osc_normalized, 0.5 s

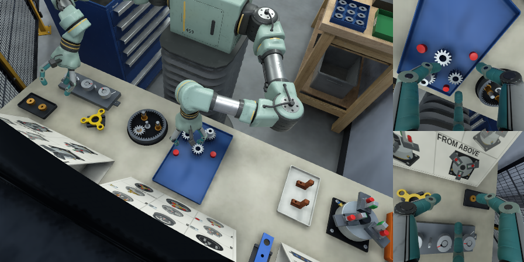R 523 -368 161, 56 -18 -81, -27 -96 3, 77, tips 0 -46 146, 40 23 146, -40 23 147. L 456 134 95, 0 0 -100, 90 -44 1, 76, tips 0 46 147, 40 -23 146, -40 -23 146. Base. Camera 886 322 896, -50 -18 -85, -44 89 7

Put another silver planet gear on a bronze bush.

[-0.001, 0.002, 0.001, 0.000, 0.000, 0.000, -0.08, 0.000, 0.000, 0.000, 0.000, 0.000, 0.000, 0.000, 0.000, 0.000, -0.036, 0.203, -0.183, -0.001, 0.001, -0.024, -0.08, 0.000, 0.000, 0.000, 0.000, 0.000, 0.000, 0.000, 0.000, 0.000, 0.000, 0.000, 0.000]
